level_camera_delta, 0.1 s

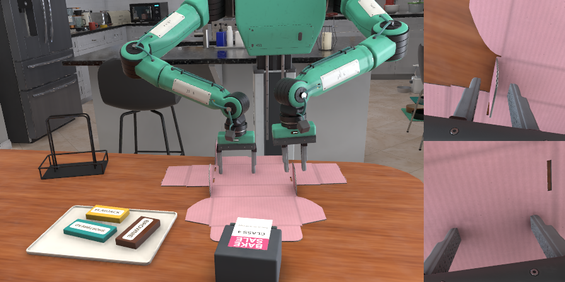R 55 527 1210, 0 100 0, -100 0 6, 92. L 208 460 1059, 6 100 -1, -100 6 7, 36. Base. Camera 542, -2 33 94, 100 5 0

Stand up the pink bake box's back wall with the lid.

R499512500500500500501 L501514499500500499500 B500500500
